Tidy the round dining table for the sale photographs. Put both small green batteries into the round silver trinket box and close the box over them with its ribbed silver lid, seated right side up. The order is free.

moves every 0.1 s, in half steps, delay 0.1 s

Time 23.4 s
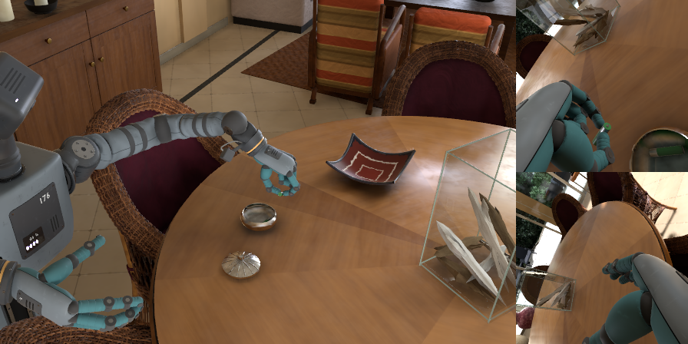C533 R450637391576508565558537428096t515488623i521606624m504606625r487607622l472604602e347663360 L514693517515599496406515532001t517465606i519445608m507455563r490458556l478458551e432667567

L452512482481490507500
L468512488487494506500
L486506495t500495498i501505497
Lt501497499i501504498m500501501
L498500501m500501502r500500501l501501501
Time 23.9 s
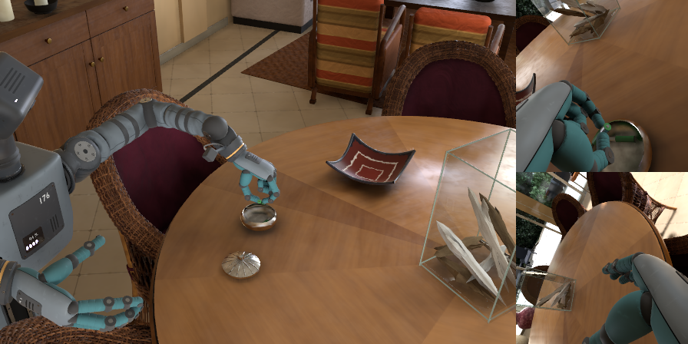C533 R450637391576508565558537427096t515488623i521606624m504606625r487607622l472604602e347663360 L505695513511598485404514523001t517465606i519445608m507455563r490458556l478458551e426662571

Lr500500502l501501502
Lm500500502r500501502
hold
hold
L502498501
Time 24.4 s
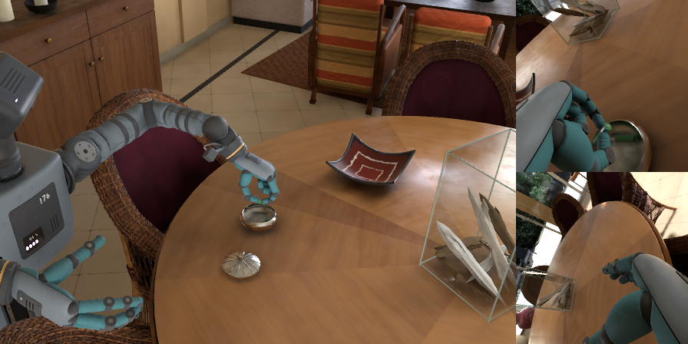C533 R450637391576508565558537427096t515488623i521606624m504606625r487607622l472604602e347663360 L505695513510598485404514523000t518466607i519445608m507456566r490458559l479459553e426662571

hold
hold
hold
L492510500503500510500
L485522500505500517500
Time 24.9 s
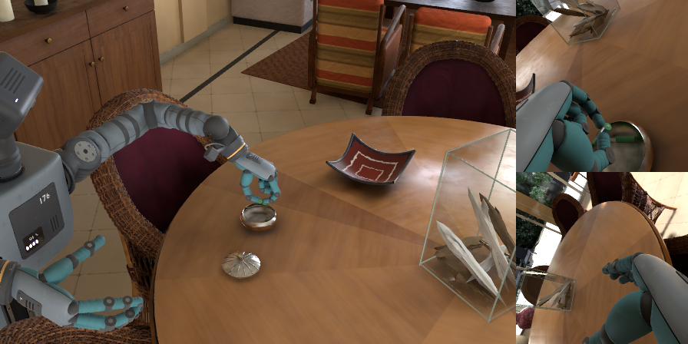C533 R450637391576508565558537427096t515488623i521606624m504606625r487607622l472604602e347663360 L504696513508599485403511523000t518466607i519445608m507456566r490459559l479459553e427663570

L487528499505500519500
L492530500505500519500
L496528499504500515500
L496524499503500510500
L496518499
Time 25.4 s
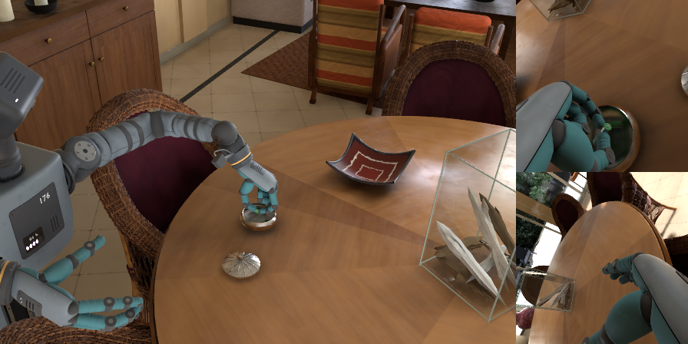C533 R450637391576508565558537427096t515488623i521606624m504606625r487607622l472604602e347663360 L502704513492599489403495524000t518466607i519445608m507456566r490459559l479459553e432668567

L498512501
hold
L498502501
L498500501
hold
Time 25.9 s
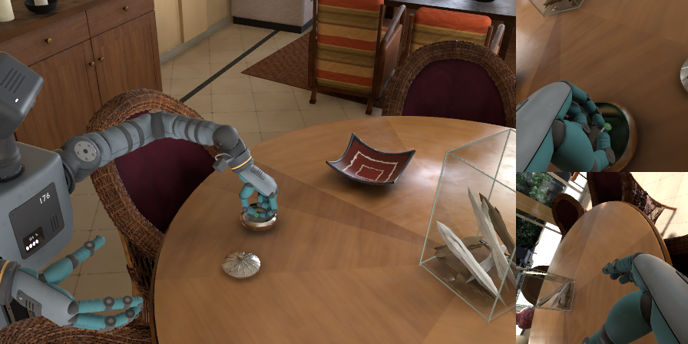C533 R450637391576508565558537427096t515488623i521606624m504606625r487607622l472604602e347663360 L502706513492599489403495524000t518466607i519445608m507456566r490459559l479459553e432669567

Lt499497499i500503499m500500501r500500501l500500501
Lt500499500i500501500r500500501l500500501
Lt500501500i500499500m500500499r500500499l500500499
Lm500500499r500500499l500500499
Lt500504500i499494500m500500501r500500501l500501501
